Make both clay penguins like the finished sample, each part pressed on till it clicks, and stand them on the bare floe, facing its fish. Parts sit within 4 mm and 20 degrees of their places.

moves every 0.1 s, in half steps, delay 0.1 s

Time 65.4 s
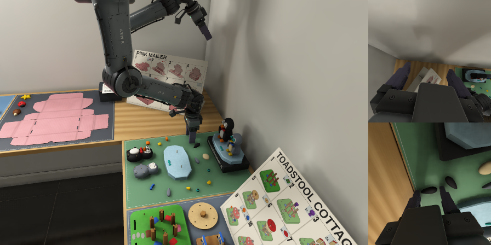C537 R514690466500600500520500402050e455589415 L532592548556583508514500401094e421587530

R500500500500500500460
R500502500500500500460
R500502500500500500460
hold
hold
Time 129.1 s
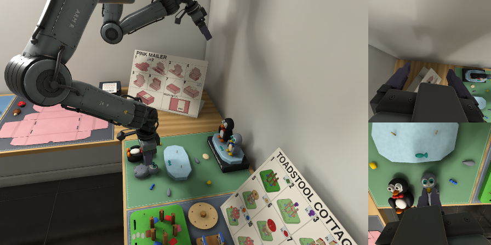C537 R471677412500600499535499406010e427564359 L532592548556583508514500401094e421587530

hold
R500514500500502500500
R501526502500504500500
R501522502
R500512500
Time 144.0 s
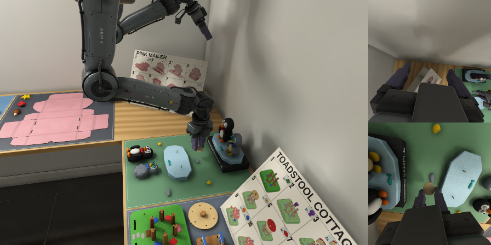C537 R514674431501600500425500434025e433585399 L532592548556583508514500401094e421587530

R388500455500424500500
R389500453501424502500
R388502453499422503500
R390502454500424500500
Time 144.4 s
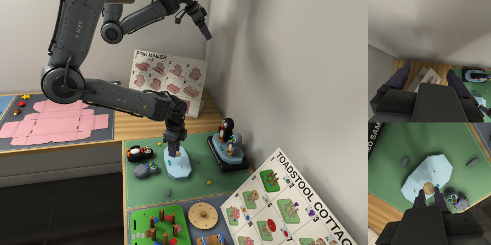C537 R489674421500600500475500403025e422573377 L532592548556583508514500401094e421587530

R398502457500432500500
R411502462501440502500
R435506475501456502500
R459508484500472500500
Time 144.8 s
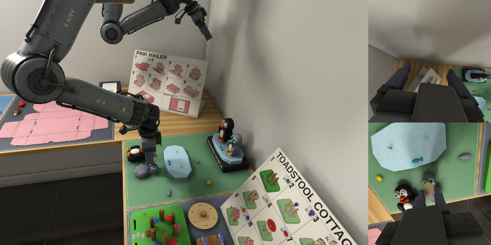C537 R468674412500600500525500403025e423561358 L532592548556583508514500401094e421587530

R479510492500484500500
R491508495
R499504498500498500500
R500502500
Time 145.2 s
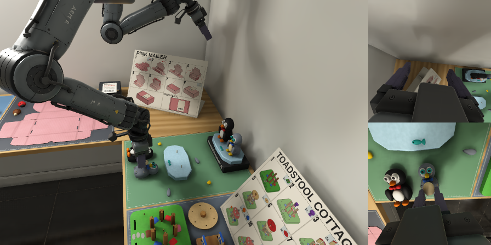C537 R464676410500600500534500406025e424560356 L532592548556583508514500401094e421587530

hold
hold
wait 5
R492508497
R487514495
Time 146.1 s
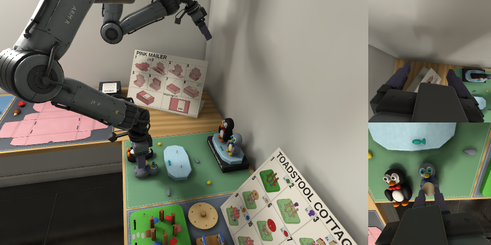C537 R464676410500600500535500406025e424560356 L532592548556583508514500401094e421587530

R487516495
R492514497
R497512499
R500508500
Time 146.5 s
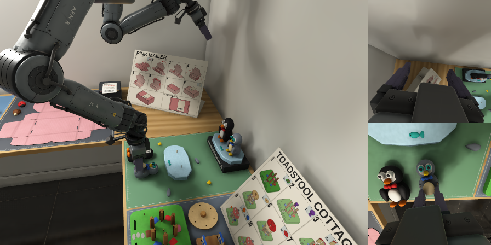C537 R461680409500600500535500406025e424561357 L532592548556583508514500401094e421587530

R500506500
R500506500
R500508500
R500506500
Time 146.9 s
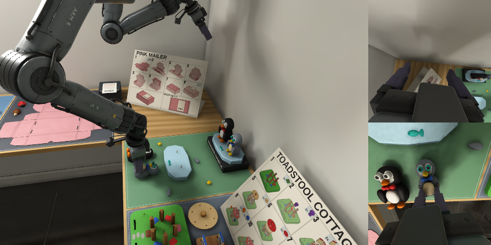C537 R462681409500600500535500406025e424562358 L532592548556583508514500401094e421587530

R500506500
Re507502497
hold
hold
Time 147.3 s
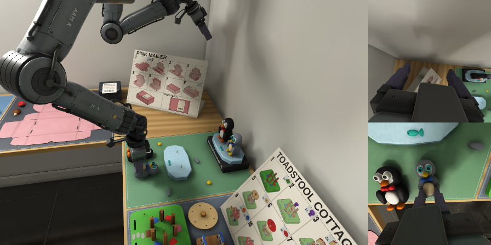C537 R462682409500600500535500406025e425562358 L532593548556583508514500401094e421587530

R500506500
R500510500
R500512500
R500512500
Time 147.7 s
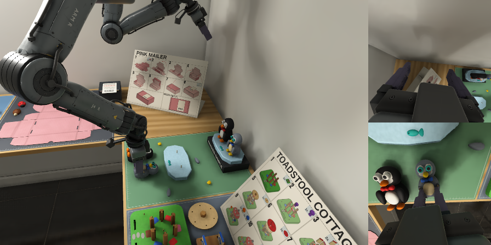C537 R462682409500600500535500406025e425562358 L532592548556583508514500401094e421587530

R500514500
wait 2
R500508500
R500502500498500501510
R500502500498500501505
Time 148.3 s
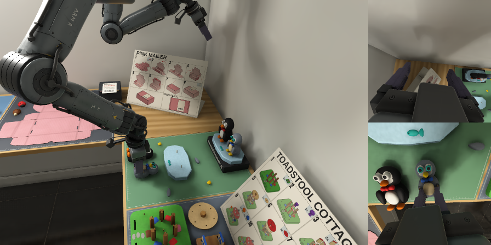C537 R462682409500600500535500406025e425562358 L532593548556583508514500401094e421587530

hold
hold
hold
hold
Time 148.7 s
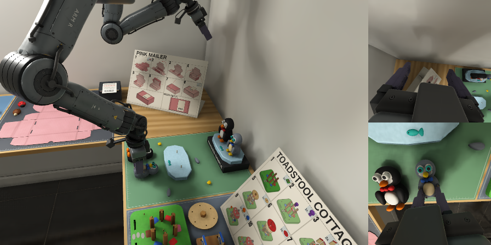C537 R462682409500600500535500406030e425562358 L532592548556583508514500401094e421587530

R500498500
R500486500
R505474502
R528466509500498500500
R558466519500496500515
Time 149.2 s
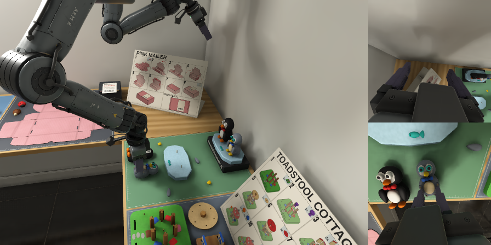C537 R463678409500600500535500406030e425561356 L532592548556583508514500401094e421587530

R589478529
R605492535500498500500
R613500538500496500500
R615500537500496500500
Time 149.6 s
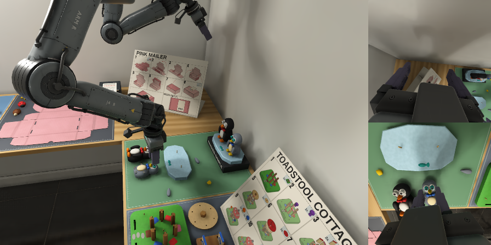C537 R483675416500600500537500407031e432571366 L532592548556583508514500401094e421587531

R615500537500496500500
R610502537500496500500
R602506534
R587512530500498500500
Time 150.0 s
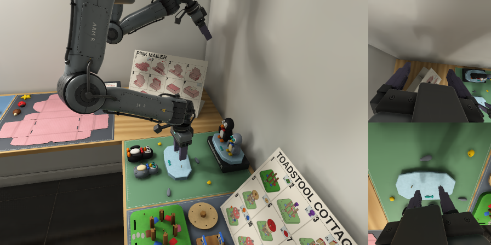C537 R507675425500600500540500408045e445582381 L532592548556583508514500401094e421587531

R558520519
R531524510500498500500
R510520502
R503514501
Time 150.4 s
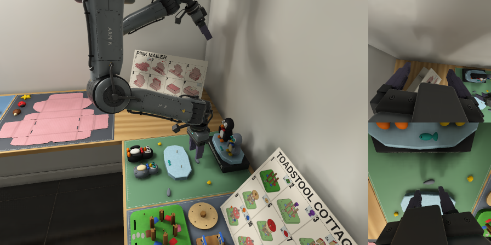C537 R519679428500600500541500409045e454585385 L532592548556583508514500401094e421587531

hold
hold
hold
hold
hold
